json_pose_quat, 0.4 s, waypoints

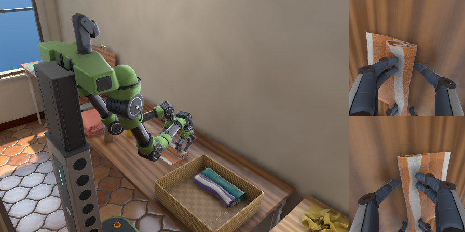R 562 -73 831, -32 0 -95, -95 1 32, 35, tips 0 -26 146, 12 26 147, -12 26 147. L 558 83 830, -32 0 -95, 95 0 -32, 35, tips 0 27 146, 12 -25 147, -12 -26 147. Base. Camera -483 -1190 1920, 58 66 -48, 76 -65 1
{"right": {"position": [0.562, -0.073, 0.831], "rotation": [0.116, 0.696, -0.699, -0.114], "gripper": 0.035, "thumb": [0.000, -0.026, 0.146], "index": [0.012, 0.026, 0.147], "middle": [-0.012, 0.026, 0.147]}, "left": {"position": [0.558, 0.083, 0.830], "rotation": [0.114, -0.699, -0.697, 0.116], "gripper": 0.035, "thumb": [0.000, 0.027, 0.146], "index": [0.012, -0.025, 0.147], "middle": [-0.012, -0.026, 0.147]}, "base": [0.000, 0.000, 0.000]}

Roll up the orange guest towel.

{"right": {"position": [0.562, -0.074, 0.825], "gripper": 0.034, "index": [0.012, 0.026, 0.146]}, "left": {"position": [0.559, 0.083, 0.824], "thumb": [0.000, 0.026, 0.146]}}
